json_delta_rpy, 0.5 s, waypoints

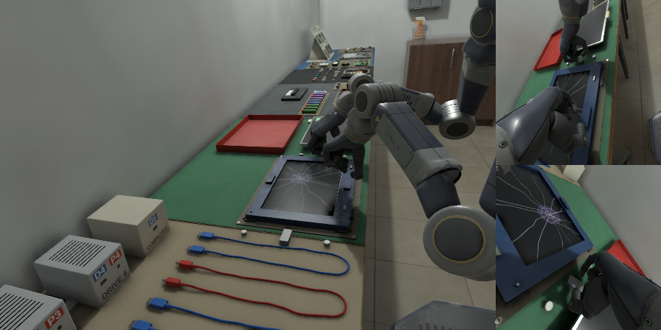R 488 -219 5, 3 -6 -100, 90 43 0, 13, tips 18 27 107, 18 66 108, 7 45 63, -10 43 55, -22 42 50. L 399 10 50, -3 6 -100, -63 77 7, 11, tips 17 -27 106, 18 -64 107, 6 -43 74, -10 -40 66, -21 -39 59. Base. Camera 355 759 444, 34 -84 -42, -94 -33 -10

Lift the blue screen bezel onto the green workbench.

{"right": {"position": {"x": 11.6, "y": 18.8, "z": 43.9}, "rotation": {"roll": 0.0, "pitch": 0.1, "yaw": 0.0}, "grip": 0.12, "thumb": {"thumb_x": 0.0, "thumb_y": 1.1, "thumb_z": 0.1}, "index": {"index_x": 0.0, "index_y": 0.2, "index_z": 0.1}, "middle": {"middle_x": -1.0, "middle_y": -1.3, "middle_z": 11.4}, "ring": {"ring_x": 0.1, "ring_y": -2.7, "ring_z": 9.5}, "little": {"little_x": 0.9, "little_y": -2.8, "little_z": 8.1}}, "left": {"position": {"x": -0.3, "y": -0.5, "z": -0.3}, "rotation": {"roll": -2.0, "pitch": -1.4, "yaw": 32.0}, "grip": 0.11, "thumb": {"thumb_x": 0.0, "thumb_y": -0.8, "thumb_z": -0.2}, "index": {"index_x": 0.0, "index_y": -0.6, "index_z": 0.1}, "middle": {"middle_x": -0.2, "middle_y": -0.1, "middle_z": 0.3}, "ring": {"ring_x": -0.1, "ring_y": -0.4, "ring_z": 0.7}, "little": {"little_x": -0.4, "little_y": 0.1, "little_z": -0.4}}, "base": {"forward": -0.4, "left": -0.1, "turn_left": 0.0}}
